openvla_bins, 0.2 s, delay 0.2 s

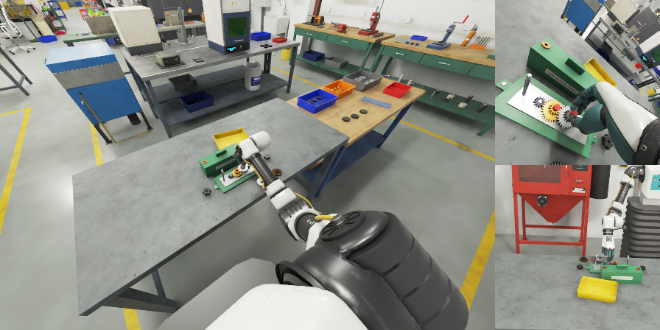R -24 -13 861, 1 68 74, -59 -59 55, 7, tips 15 35 124, 24 57 125, 6 57 125, -10 43 56, -22 42 51. Base. Head -36 47. Camera 708, 0 -68 -74

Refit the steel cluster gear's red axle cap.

128 128 129 128 128 128 0 128 128 128 128 128 128 128 128 128 128 128 128 128 128 128 128 128 128 128 128
